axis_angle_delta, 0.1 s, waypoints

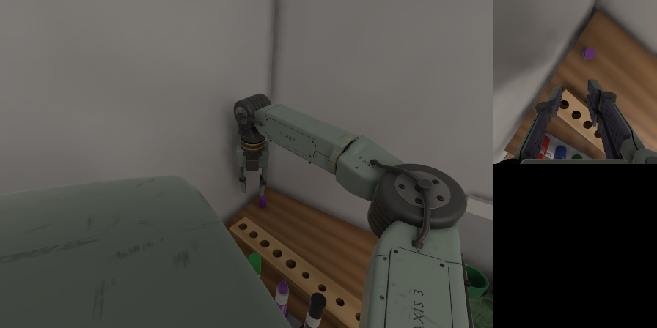R 477 574 938, 7 10 -99, 86 -50 1, 39. Base. Camera 198 80 1364, 39 76 -52, 89 -46 0

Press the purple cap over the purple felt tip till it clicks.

position: 5.1 3.4 -3.6; rotation: 0.21 -0.10 -0.97 11.0
base: 0.0 0.0 0.0
